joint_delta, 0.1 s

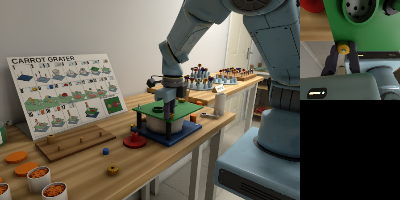R joints -89 55 -85 134 45 75 110, 360 177 106, 0 0 -100, 18 -98 0, 25. Torso joints 507. Camera -3 691 328, 64 -72 -28, -75 -67 2

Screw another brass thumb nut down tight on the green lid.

R493535470506498548622491
